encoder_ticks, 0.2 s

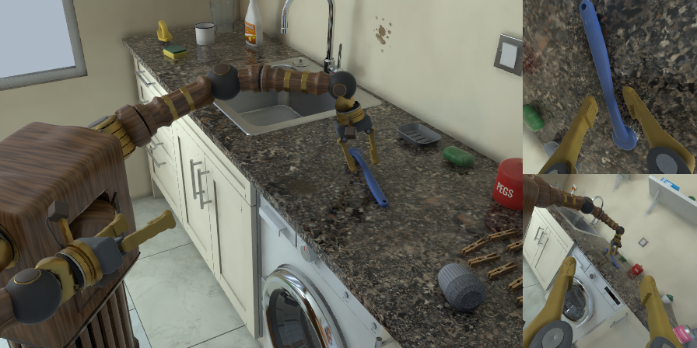R joints 161 74 34 140 16 -20 70, 333 -110 1129, 24 97 -6, 90 -19 39, 100. L joints 117 51 58 54 -67 -70 -68, 615 493 953, 34 -5 -94, -87 -41 -29, 42. Torso joints 288. Camera 733 -696 1640, -27 81 -53, 95 31 -1
3885,2895,2439,3635,2229,1820,2845,100,3378,2624,2705,2668,1289,1248,1277,42,288

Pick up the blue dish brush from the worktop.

3885,2895,2439,3636,2229,1820,2845,100,3374,2624,2704,2671,1289,1256,1278,42,288
